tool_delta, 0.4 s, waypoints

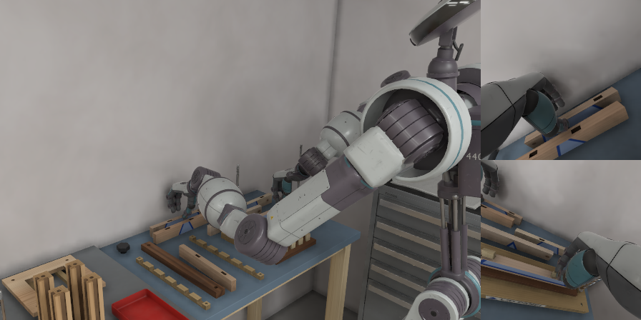R 181 801 1802, -8 99 10, -52 -13 84, 0, tips 21 55 150, 30 64 150, 9 53 88. L -206 830 1744, -18 97 18, 68 26 -69, 30, tips 21 -33 153, 30 -84 154, 6 -83 154. Base. Camera 894, 1 33 94, 100 -3 0

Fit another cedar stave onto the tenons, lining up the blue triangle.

R498498514501499500500t511530487i499490495m500500500 L502500518501500499501t499501500i500500500m500500500 B500500500
